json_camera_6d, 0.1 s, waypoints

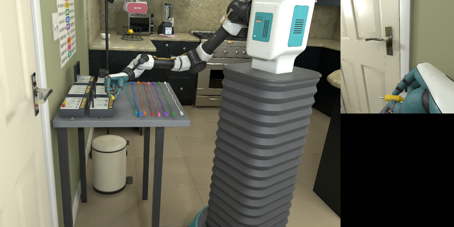R -251 -77 1331, -3 89 -46, -85 -26 -46, 1, tips 15 36 124, 16 58 125, 7 45 63, -10 42 56, -22 42 51. Base. Camera 1338, 6 -94 -34
{"arm": {"position": [-0.251, -0.077, 1.331], "rotation": [0.526, -0.383, -0.760, -0.850, -0.264, -0.455], "gripper": 0.001, "thumb": [0.015, 0.036, 0.124], "index": [0.016, 0.058, 0.125], "middle": [0.007, 0.045, 0.063], "ring": [-0.010, 0.042, 0.056], "little": [-0.022, 0.042, 0.051]}, "base": [0.000, 0.000, 0.000]}

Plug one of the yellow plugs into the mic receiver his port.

{"arm": {"position": [-0.253, -0.109, 1.323], "rotation": [0.517, -0.231, -0.824, -0.851, -0.244, -0.465], "gripper": 0.000, "thumb": [0.016, 0.048, 0.120], "index": [0.018, 0.046, 0.121], "middle": [0.007, 0.045, 0.062], "ring": [-0.010, 0.041, 0.058], "little": [-0.021, 0.041, 0.051]}, "base": [0.001, 0.000, -0.001]}
